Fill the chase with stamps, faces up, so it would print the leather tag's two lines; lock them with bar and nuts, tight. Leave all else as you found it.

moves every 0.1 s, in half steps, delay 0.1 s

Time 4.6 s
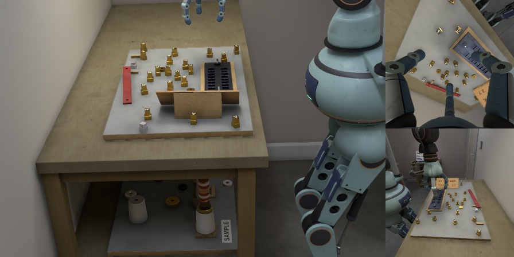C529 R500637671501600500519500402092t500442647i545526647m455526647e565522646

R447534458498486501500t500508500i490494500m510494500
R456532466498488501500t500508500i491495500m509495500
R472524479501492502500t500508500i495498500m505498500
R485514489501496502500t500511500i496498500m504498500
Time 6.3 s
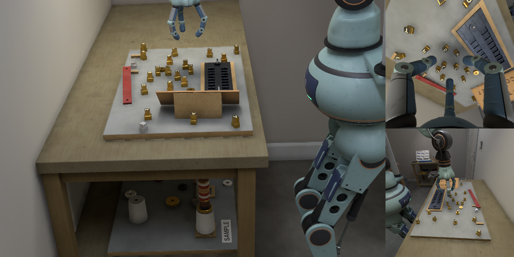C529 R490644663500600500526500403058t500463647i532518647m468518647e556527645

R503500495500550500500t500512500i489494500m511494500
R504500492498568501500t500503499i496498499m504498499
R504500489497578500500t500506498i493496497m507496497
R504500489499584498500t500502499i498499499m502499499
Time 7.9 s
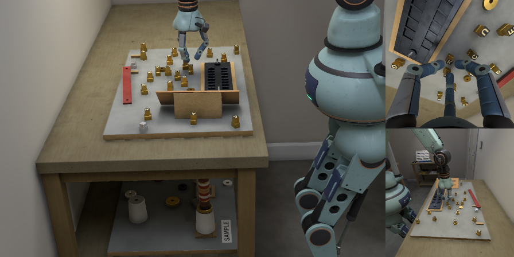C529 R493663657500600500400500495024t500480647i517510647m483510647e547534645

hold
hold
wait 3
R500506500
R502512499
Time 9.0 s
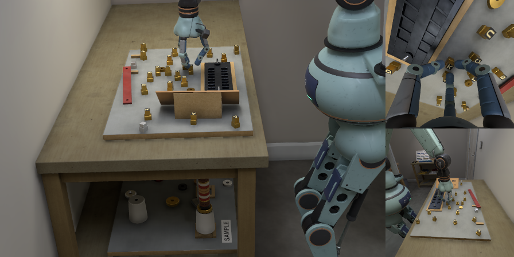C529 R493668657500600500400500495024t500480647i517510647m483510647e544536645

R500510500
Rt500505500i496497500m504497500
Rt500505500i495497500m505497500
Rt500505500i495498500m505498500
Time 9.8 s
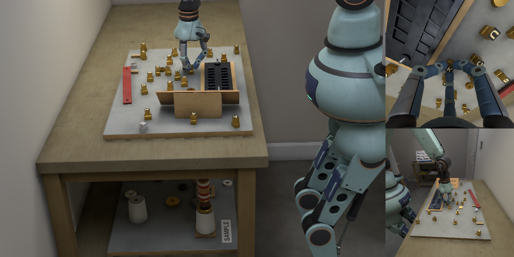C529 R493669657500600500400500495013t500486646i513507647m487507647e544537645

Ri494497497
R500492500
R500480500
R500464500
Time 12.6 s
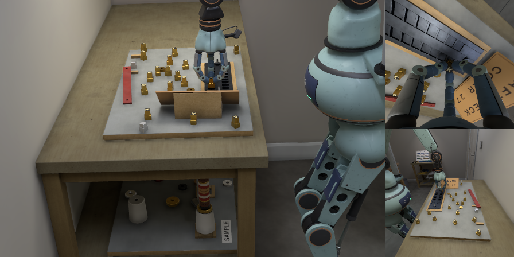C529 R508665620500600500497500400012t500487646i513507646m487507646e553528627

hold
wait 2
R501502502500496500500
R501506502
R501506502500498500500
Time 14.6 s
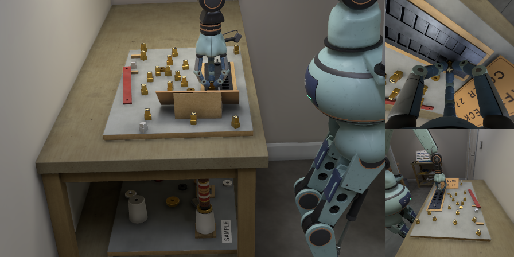C529 R508668621500600500499500400012t500487646i512507646m487507646e551530627

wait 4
Rt500502499i497499499m503498499
Rt500499500i499500500m501500500
Rt500498500i502501500m498501500
Rt500496500i503502500m497502500
R500500500
hold
Rt500498500
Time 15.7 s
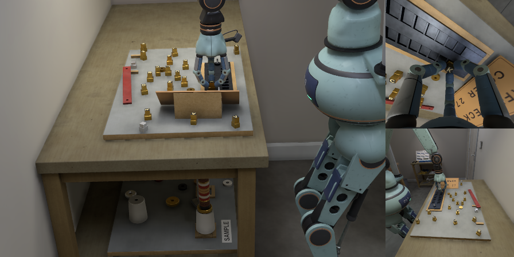C529 R508668621500600500499500400021t500482646i516509647m484509647e551530627

hold
R500498500
hold
R500498500
R500498500
hold
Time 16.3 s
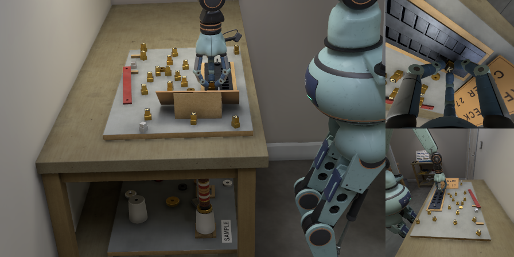C529 R508667621500600500499500400021t500481646i516509647m484509647e552530627

hold
hold
R500496500
R500490500
R500480500
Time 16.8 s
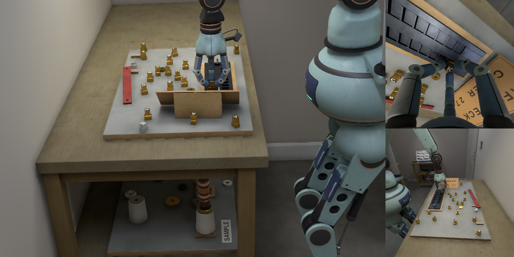C529 R508666621500600500499500400021t500481646i516509647m484509647e553529627

R500476500
R495478507
R484486516500498500500t500497500i503502500m497502500
R464494535
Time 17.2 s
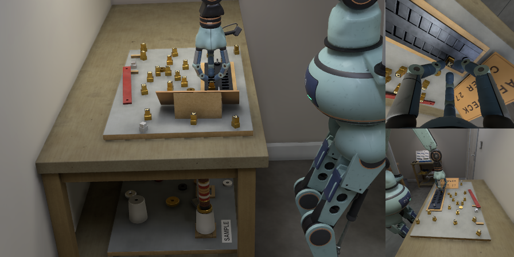C529 R507662622500600500499500400021t500481646i516509647m484509647e555527628

R445498553500496500500t500497500
R431500570500494500500
R422500578500494500500
R426504574501496502500
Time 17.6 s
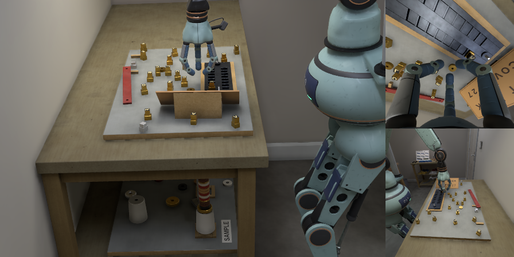C529 R495661634500600499502499400028t500478646i519511647m481511647e548532635

R436506564501496502500
R458506543
R478506523501498502500
R492506509
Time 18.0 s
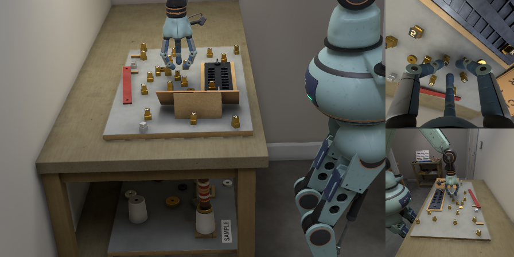C529 R483663645500600499505499400028t500478646i519511647m481511647e543537639

hold
hold
hold
hold
hold
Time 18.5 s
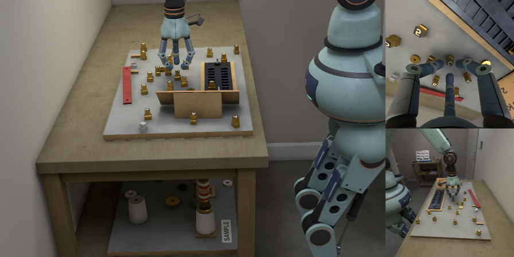C529 R482663646500600500505500400028t500478646i519511647m481511647e542538640

hold
R500506500
R500514500500498500500
R500520500
R500522500
R500520500
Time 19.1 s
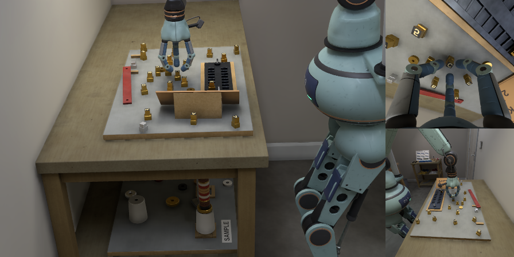C529 R482666646500600500506500400028t500478646i519511647m481511647e541539640

R500516500t500505500i496497500m505497500
R498510501
Ri496497500
R500502500t500505500i495497500m505497500
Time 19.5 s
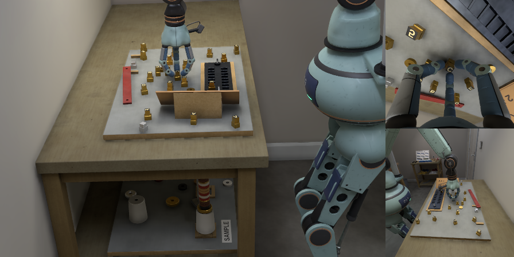C529 R482669646500600500506500400022t500481646i517509647m483510647e539541640

Rt500505500i495498500m505497500
Ri495498500m505497500
Rt500505500i499500499m501500499
Rt500502499i495498497m505497497
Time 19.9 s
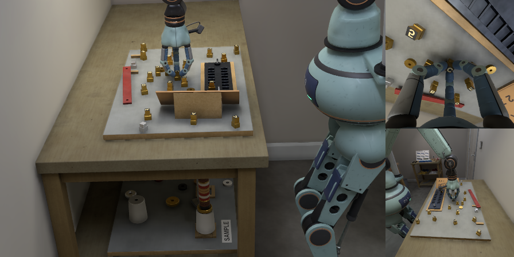C529 R482669646500600500506500400013t500486647i513507648m487507648e539541640

Rt500504497i492496495m509496495
R500498500i491495496
R500490500
R500480500i492497497
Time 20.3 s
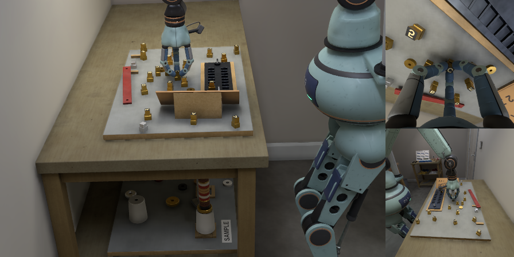C529 R482669646500600500506500400011t500487646i513507646m488506647e539541640

R500464500
R502452499
R506458495
R514470489
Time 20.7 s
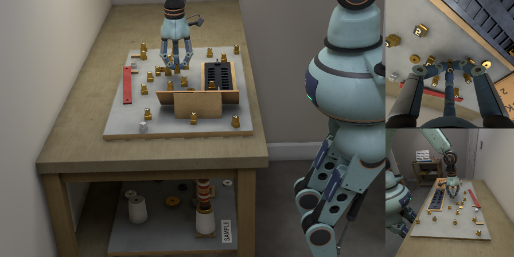C529 R482662646500600500506500400011t500487646i513506647m488506647e543537640

R532484473502502499500
R555494457502504499500
R571500444499506498500
R580500437497506500500
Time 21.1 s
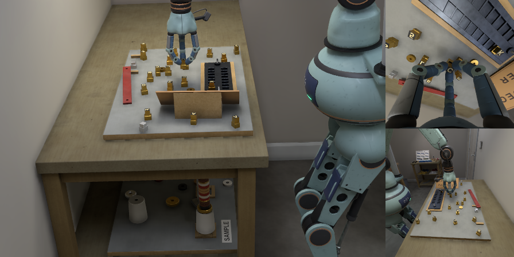C529 R491658639500600501504501400011t500487646i513506647m488506647e551530635

R574500442500506500500
R561504452500504500500
R540512467499502498500
R522518482
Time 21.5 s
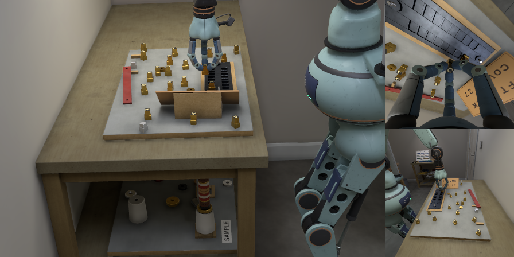C529 R506659627499600501500501400011t500487646i513506647m488506647e557526631

R509524492
R503526497
R500520500
R498510501
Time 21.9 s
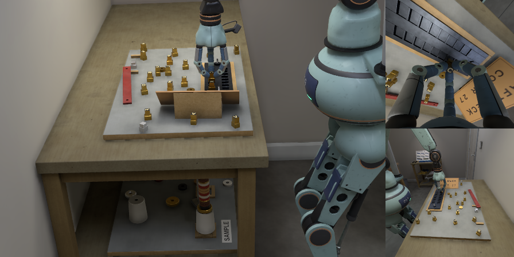C529 R508664626500600500500500400011t500487646i513506647m488506647e554528630

R498504501
hold
Rt500503499i491498496m509498496
hold
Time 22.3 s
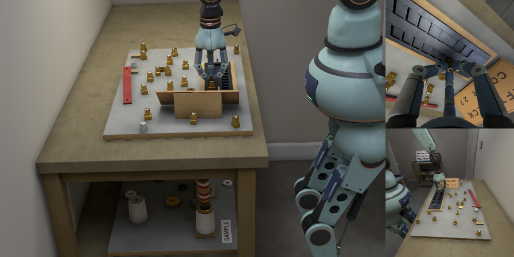C529 R508665626500600500500500400011t500487646i513506647m488506647e553528630

hold
hold
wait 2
R500502500
R499506498
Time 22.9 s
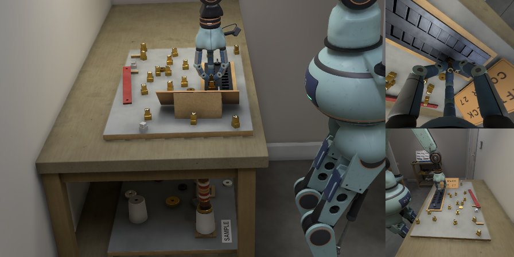C529 R508665626500600500500500400011t500487646i513507647m488506647e553528630

R499506498
R500504500
hold
hold
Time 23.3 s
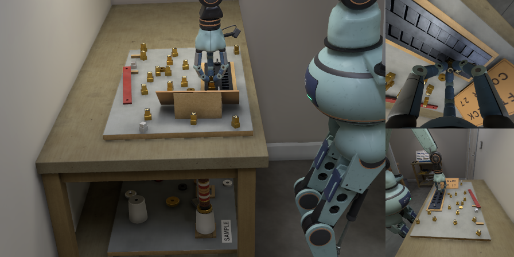C529 R508666626500600500500500400011t500487646i513507647m488506647e552529630

hold
R502504499
R502506499
R500506500
R498506501
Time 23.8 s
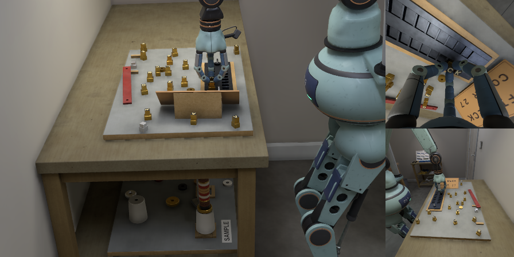C529 R508667626500600500500500400011t500487646i513507647m488506647e552529630

R500506500
R500504500
R500502500
hold
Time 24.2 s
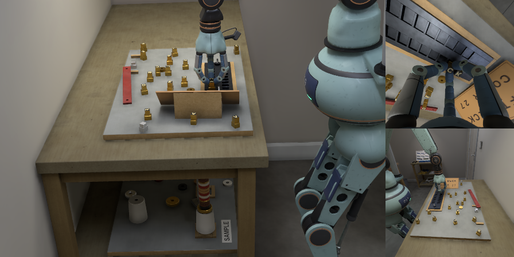C529 R508668626500600500500500400011t500487646i513507647m488506647e551530630

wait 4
Rt500501499i496499498m504499498
Rt500501500i499500500m501500500
Rt500498500i502501500m498501500
Rt500496500i503502500m497502500
Rt500496500i503502500
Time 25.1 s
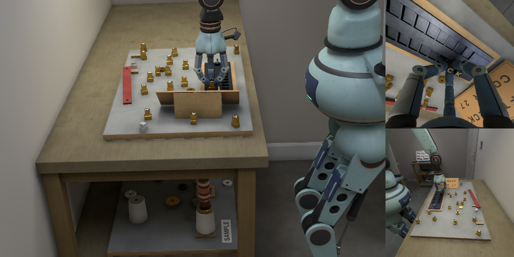C529 R508668626500600500500500400014t500486646i514507647m486507647e551530630

hold
Ri501501500m498501500
Rt500499501m499501500
R500498500
R500496500
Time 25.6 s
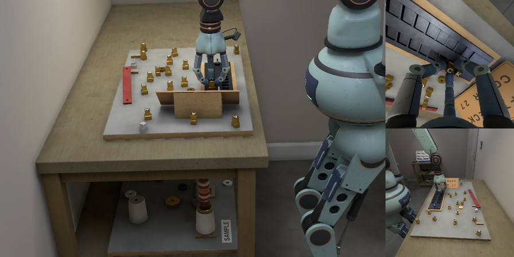C529 R508668626500600500500500400021t500482647i516509647m483509647e551530630

Rt500499500
hold
hold
R500494500
R500488500
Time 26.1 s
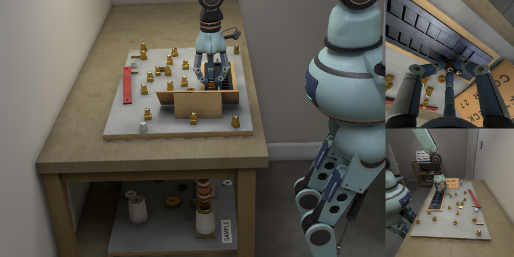C529 R508667626500600500500500400021t500481647i516509647m483509647e552529630

R500480500
R500474500
R494478499500494500500
R486486501500482500500t500497500i503502500m497502500
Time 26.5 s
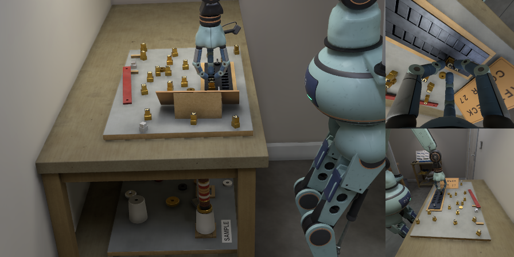C529 R507662626500600500502500400021t500481647i516509647m483509647e555527630

R470494501500460500500
R453498503500440500500t500497500m498502500
R440500503502422499500
R430500503501412502500
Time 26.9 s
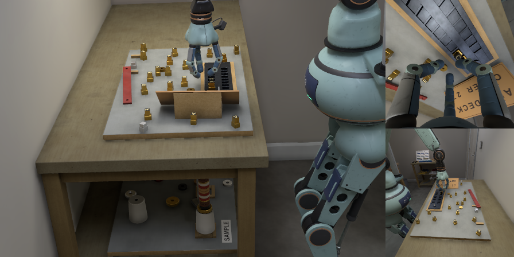C529 R498662626501600500543500410028t500478647i519511647m481511647e551530630

R427500503501408502500
R430500503501408502500
R437502503501416502500
R447504502501430502500
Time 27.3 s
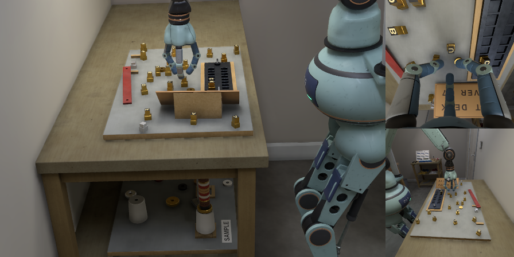C529 R483662627500600500590500456028t500478647i519511647m481511647e543537630

R464506501500452500500
R480508501500474500500
R493506501500488503500
R497502500
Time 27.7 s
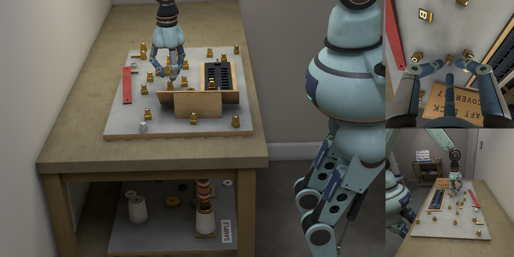C529 R478663627500600500598500479028t500478647i519511647m481511647e540540630

R500500500500500500500
hold
hold
hold
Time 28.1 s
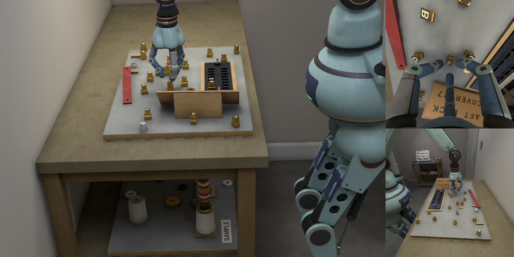C529 R478663627500600500598500479028t500478647i519511647m481511647e540540630

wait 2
R500506500
R497514500
R497520500
R499524498
R500522500
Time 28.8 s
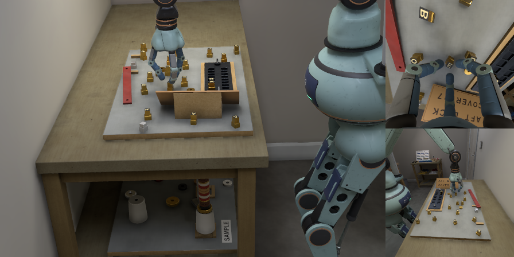C529 R477666627500600500598500479028t500478647i519511647m481511647e538541630

R500516500t500505500i495497500m505497500
R500508500
R500504500t500505500
Rt500505500i495497500m505497500
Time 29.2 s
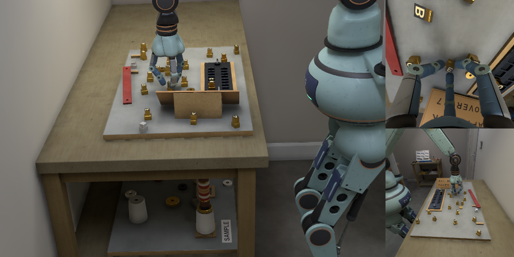C529 R477669627500600500598500479022t500481647i517509647m484509647e537543630

Rt500505500i495497500m505497500
Rt500505500i495497500m505497500
Rt500502500i498499499m502499499
Rt500504498i493497496m507496496
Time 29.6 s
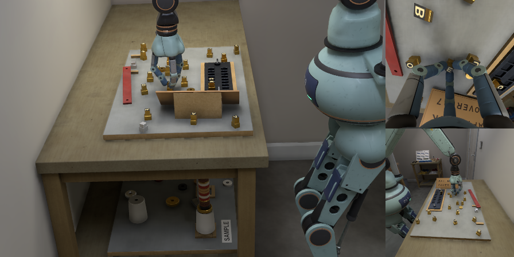C529 R477669627500600500598500479013t500486648i513507648m487507648e537543630

R500502500t500505497i491496495m509495495
hold
Rm508496496
R500494500i492497496
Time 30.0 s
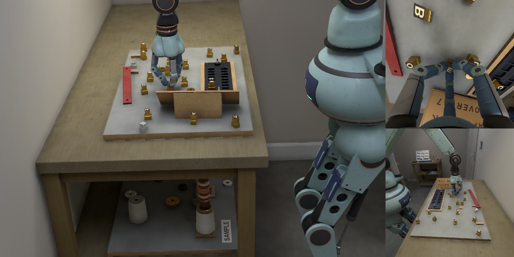C529 R477669627500600500598500479012t500487647i513507647m487507647e537543630

R500486500
R500470500
R500454500
R503450500500504500500
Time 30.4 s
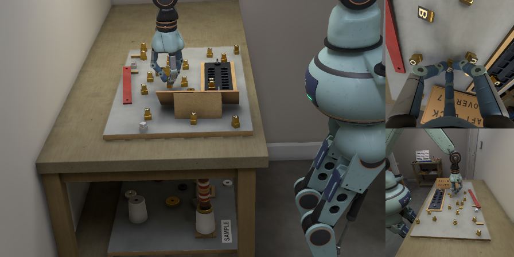C529 R477663627500600500598500479012t500487647i513507647m487507647e540540630

R511464501500512500500
R523482502500530500500
R538492505500552500500
R555498507499572498500
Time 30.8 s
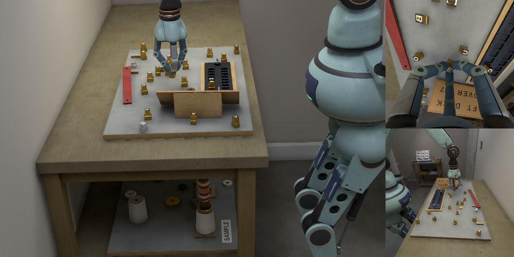C529 R482658628500600500591501458012t500487647i513507647m487507647e545535631

R567500509499588498500
R570500509499594498500
R572500508500596500500m509497496
R569500508500590500500
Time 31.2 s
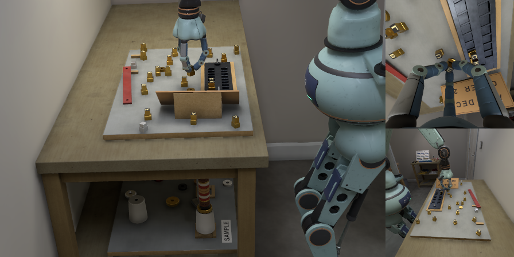C529 R495658629500600500551500414012t500487647i513507647m487507647e550530632

R560500507499580498500
R546506506499564498500
R529514504499542498500
R514520501499520498500
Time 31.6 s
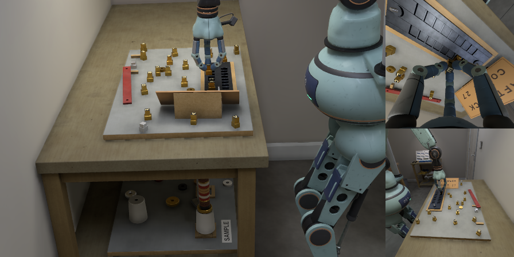C529 R507660631500600500497500400012t500487647i513507647m488507647e557526632

R506526501
R502524499500502500500
R500516500
R500508500
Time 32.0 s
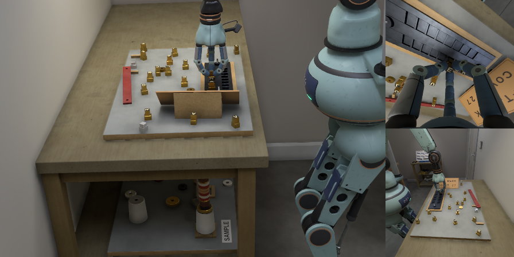C529 R508664631500600500494500400012t500487647i513507647m488507647e554528632

R500504500
hold
hold
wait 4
R497502500500498500500
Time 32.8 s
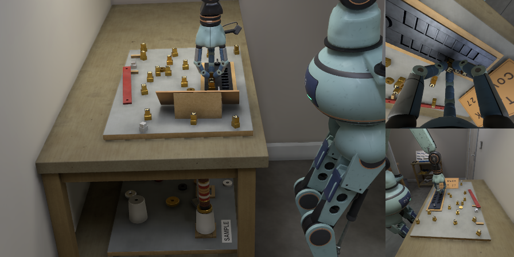C529 R508665631500600500494500400012t500487647i513507647m488507647e553528632

R497504500
R500504500500498500500
R500504500
hold
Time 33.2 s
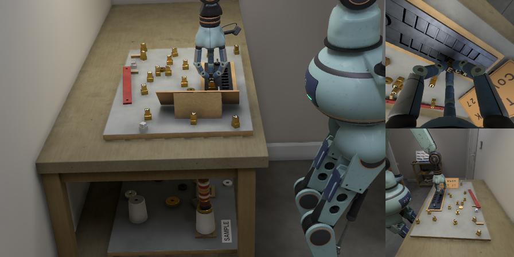C529 R508666631500600500496500400012t500487647i513507647m488507647e553529632

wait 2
R500502500
R500504500
R500506500
R500508500
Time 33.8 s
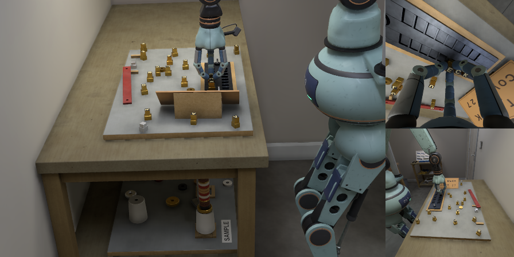C529 R508667631500600500496500400012t500487646i513507647m488507647e552529632

R500506500
R500504500
hold
hold
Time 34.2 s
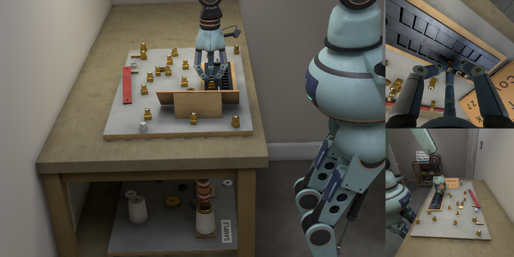C529 R508668631500600500496500400012t500487646i513507647m488507647e551530632

hold
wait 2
Rt500502499i496499498m505499498
Rt500501500i499500500m501500500
Rt500498500i502501500m498501500
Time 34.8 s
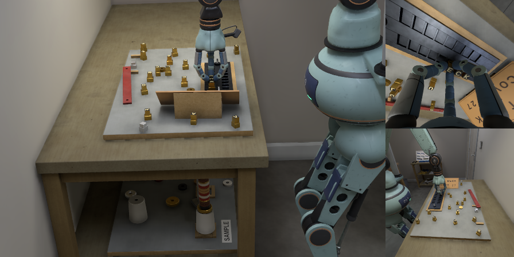C529 R508668631500600500496500400013t500487647i513507647m488507647e551530632

Rt500496500i503502500m496502500
Rt500495500i503502500
Rt500497500
Ri501501500m498501500
hold
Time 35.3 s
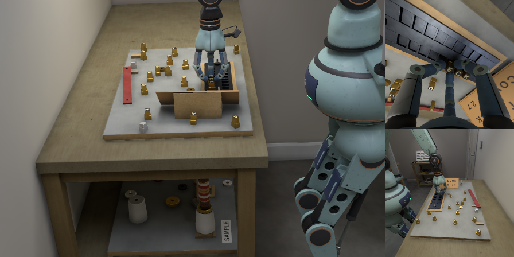C529 R508668631500600500496500400022t500482647i517509647m483510647e551530632

Rt500499500m500500499
R500496500
hold
hold
hold
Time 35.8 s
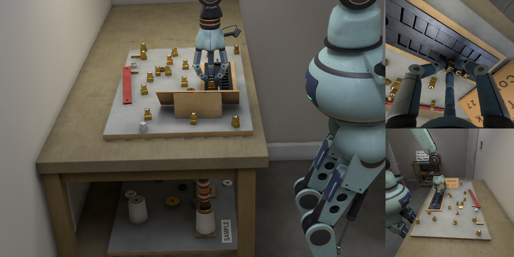C529 R508667631500600500496500400022t500481647i517509647m484509646e552529632

R500496500i499500499
R500490500
R500480500
R501476502
R504478507
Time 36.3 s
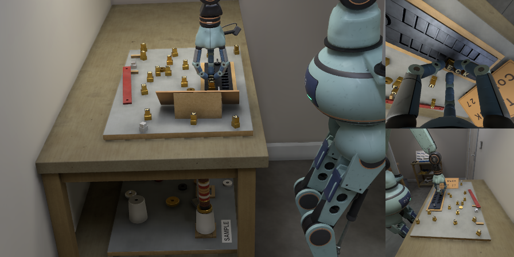C529 R508664631500600500496500400021t500481647i516509646m484509646e554527632

R505486519500498500500t500497500i503502500m497502500
R510492546
R517498574500496500500
R524500595502494499500
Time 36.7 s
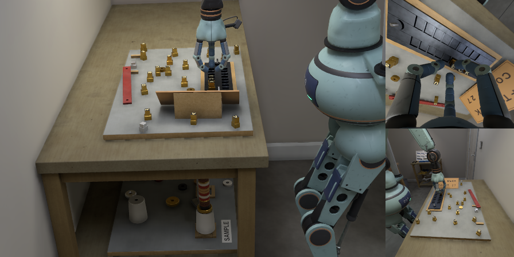C529 R510662638500600499497499400026t500479647i518510646m482511646e557526637

R528500609503494500500
R528500615503494500500
R530500615502494499500
R527502602502494499500
